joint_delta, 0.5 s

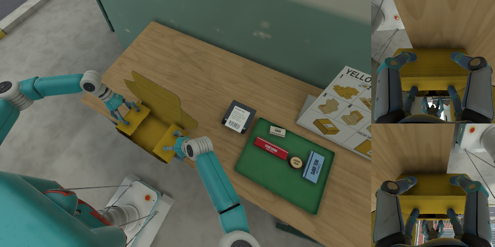R joints 73 62 -73 100 107 -57 -86, 485 -173 878, 4 50 -86, -66 66 36, 82, tips 0 -47 123, 47 0 123, 0 49 123, -49 0 123. L joints 72 47 -65 89 101 -66 -89, 507 104 878, -2 -50 -87, 75 56 -34, 89, tips 0 49 123, 46 0 123, 0 -54 122, -51 0 123. Torso joints 389. Base. Camera 337 -332 1632, 32 22 -92, 49 -87 -4

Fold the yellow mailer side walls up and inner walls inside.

R475488516497513534483489t500501500i499500500m500496500r503500500 L482489507492519533480489t500498500i497500500m500508501r506500500 T501 B500500500
